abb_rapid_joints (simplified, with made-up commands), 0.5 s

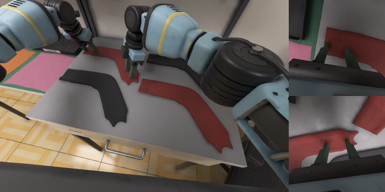R joints 124 -12 -88 35 101 -85 110, 611 104 139, -12 23 -97, -89 -46 0, 45. L joints 124 31 -88 47 86 -69 9, 761 337 136, 33 -5 -94, -12 -99 1, 45. Torso joints 256. Base. Head 5 55. Camera 230 6 504, 57 5 -82, 8 -100 0
T_ROB_R: MoveAbsJ [124.2,-12.4,-88.1,35.4,101.1,-84.7,109.6], v10, fine, tool0;
T_ROB_R: g_MoveTo 45.0;
T_ROB_L: MoveAbsJ [123.6,31.4,-88.5,47.0,85.6,-69.4,9.2], v10, fine, tool0;
T_ROB_L: g_MoveTo 44.9;
Set_torso [256.3];
Set_base [0.0,0.0,0.0];
Set_head [4.9,54.9];

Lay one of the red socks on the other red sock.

T_ROB_R: MoveAbsJ [123.5,-12.9,-88.2,34.7,100.6,-84.2,109.2], v20, fine, tool0;
T_ROB_R: g_MoveTo 34.9;
T_ROB_L: MoveAbsJ [123.3,31.1,-88.5,46.4,85.4,-68.9,8.9], v10, fine, tool0;
T_ROB_L: g_MoveTo 35.0;
Set_head [4.7,54.9];
